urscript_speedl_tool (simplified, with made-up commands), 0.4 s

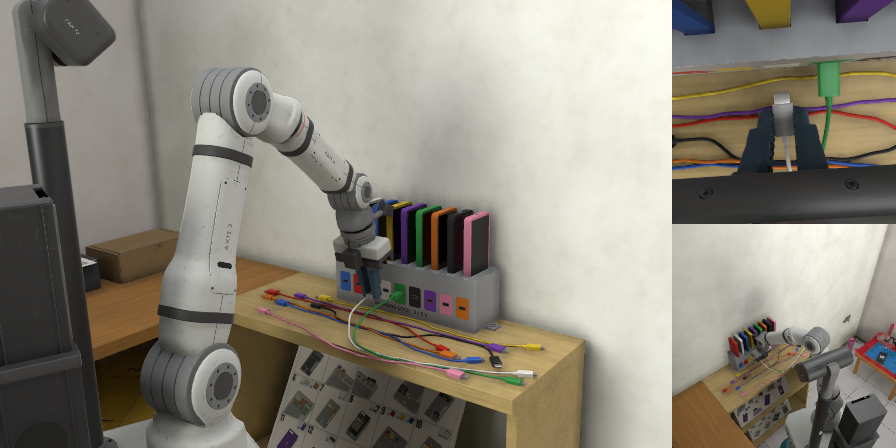R 56 474 1351, 18 96 20, 77 0 -64, 15. Camera 532, -1 24 97, 100 4 0

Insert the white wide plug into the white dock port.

speedl(in_tool([0.016, 0.001, 0.008, 0.00, 0.00, 0.02]), a=5)
rq_move(255)
